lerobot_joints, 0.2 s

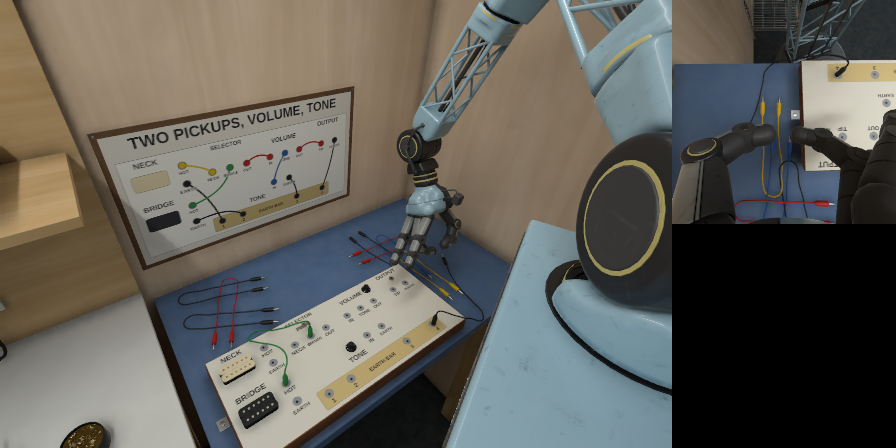R joints 65 59 20 108 141 -50 99, 339 -403 131, -43 20 -88, 42 91 0, 19, tips 0 -22 158, 30 125 157, 0 20 160, -30 122 159. Torso joints 778. Base. Camera 182 341 724, 44 -68 -59, -84 -55 2
{"j1.pos": 65.4, "j2.pos": 58.9, "j3.pos": 20.2, "j4.pos": 107.8, "j5.pos": 140.9, "j6.pos": -49.9, "j7.pos": 99.2, "grip.pos": 12, "thumb_x.pos": 0.0, "thumb_y.pos": -22.4, "thumb_z.pos": 157.8, "index_x.pos": 30.3, "index_y.pos": 124.7, "index_z.pos": 156.9, "middle_x.pos": 0.0, "middle_y.pos": 19.8, "middle_z.pos": 160.3, "ring_x.pos": -30.3, "ring_y.pos": 122.1, "ring_z.pos": 159.4, "t1.pos": 777.7, "forward.pos": 0.0, "left.pos": 0.0, "turn_left.pos": 0.0}

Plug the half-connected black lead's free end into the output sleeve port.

{"j1.pos": 68.9, "j2.pos": 58.3, "j3.pos": 20.4, "j4.pos": 106.5, "j5.pos": 143.5, "j6.pos": -45.8, "j7.pos": 101.2, "grip.pos": 12, "thumb_x.pos": 0.0, "thumb_y.pos": -22.9, "thumb_z.pos": 158.4, "index_x.pos": 30.3, "index_y.pos": 124.6, "index_z.pos": 157.0, "middle_x.pos": 0.0, "middle_y.pos": 20.4, "middle_z.pos": 160.6, "ring_x.pos": -30.3, "ring_y.pos": 125.1, "ring_z.pos": 156.5, "t1.pos": 777.7, "forward.pos": -0.1, "left.pos": 0.0, "turn_left.pos": 0.0}
